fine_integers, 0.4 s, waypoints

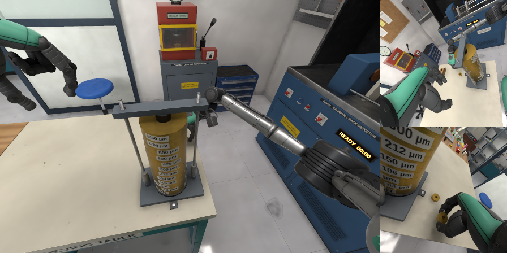R 555 -80 846, 0 -2 -100, 19 98 -2, 22, tips 15 25 124, 23 62 125, 5 63 125, -9 41 57, -21 40 52. L 414 178 1159, 0 -2 -100, -62 79 -1, 44, tips 14 -17 125, 23 -76 125, 7 -76 125, -10 -40 66, -21 -39 60. Base. Camera 136 -16 1310, 72 -15 -68, -18 -98 2
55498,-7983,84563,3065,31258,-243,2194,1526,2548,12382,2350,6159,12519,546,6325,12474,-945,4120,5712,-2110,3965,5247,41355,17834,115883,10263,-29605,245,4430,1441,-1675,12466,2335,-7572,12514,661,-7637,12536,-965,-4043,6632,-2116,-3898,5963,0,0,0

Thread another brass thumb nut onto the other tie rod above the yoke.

53788,-8840,91602,3447,31270,-241,733,1658,4413,11880,2194,5251,12228,537,5404,12085,-1007,4273,5572,-2110,4062,5176,44459,12591,108206,5748,-30839,238,4423,1447,-1684,12467,2333,-7581,12516,656,-7577,12534,-972,-4033,6599,-2095,-3891,5967,0,2,-1
